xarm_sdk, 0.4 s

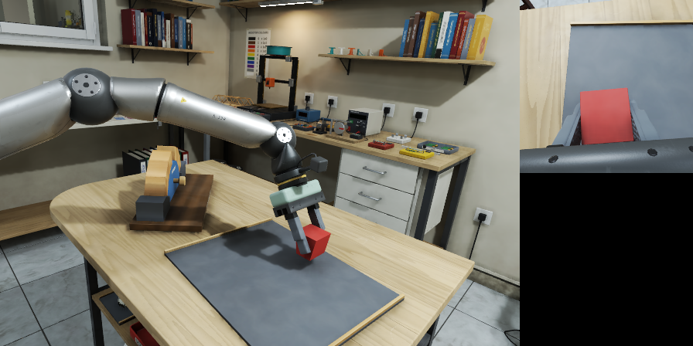R 685 -368 61, -1 -53 -85, -100 1 0, 49. Base. Camera 162 -710 406, 68 66 -32, 71 -70 6
arm.set_servo_cartesian([684.8, -368.4, 61.1, 179.8, -32.3, -90.7])
arm.set_gripper_position(382)
base.move(0.0, 0.0, 0.0)

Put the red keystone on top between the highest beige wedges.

arm.set_servo_cartesian([679.5, -308.3, 92.8, 178.7, -30.4, -73.3])
arm.set_gripper_position(304)
base.move(0.0, -0.1, 0.0)
